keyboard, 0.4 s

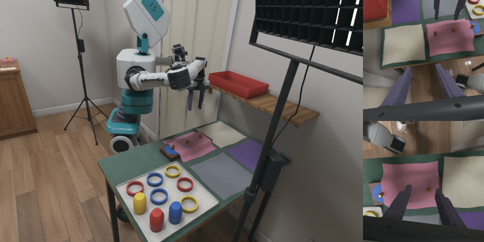R 118 506 1104, 0 100 0, 91 0 41, 56. L 79 456 1327, 34 82 -46, -80 0 -59, 56. Base. Camera 723, 4 48 88, 100 -8 0

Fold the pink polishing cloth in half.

R> d5 f7 s23 e16 L> d2 f14 s24
